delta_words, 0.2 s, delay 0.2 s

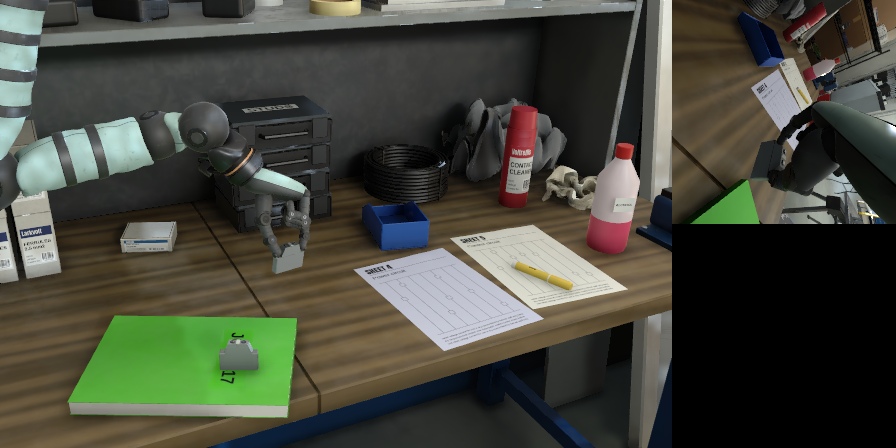R -67 508 1001, 19 92 -34, 86 2 52, 23, tips 14 20 124, 23 71 125, 5 45 63, -12 42 56, -28 40 51. Base. Camera 641, 1 42 91, 100 -1 0

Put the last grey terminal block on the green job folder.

R left 47 down 5 near 85 tipnear 3 cw 14 tipright 3 close 15t502515497i499486496m500500500r500500500l500500500 B500500500
